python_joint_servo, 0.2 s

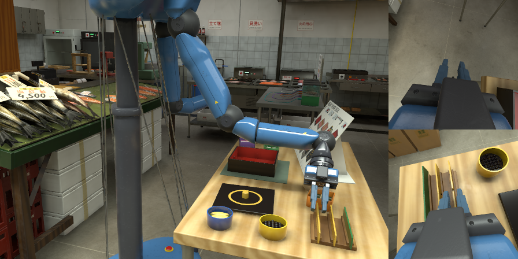R joints 32 24 64 -45 -88 90, 421 -614 883, -36 -61 -71, -86 51 1, 20. L joints 30 0 98 -25 -60 35, 472 534 901, 36 62 -69, 87 -50 0, 27. Torso joints 741. Base. Camera -138 -1411 1345, 21 94 -25, 98 -21 2
right.servo_j([0.558, 0.418, 1.119, -0.785, -1.534, 1.571])
right.gripper.move(0.020)
left.servo_j([0.524, 0.008, 1.719, -0.431, -1.040, 0.615])
left.gripper.move(0.027)
torso.move(0.741)
base.move(0.000, 0.000, 0.000)

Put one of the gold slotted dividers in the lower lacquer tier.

right.servo_j([0.559, 0.424, 1.076, -0.785, -1.503, 1.597])
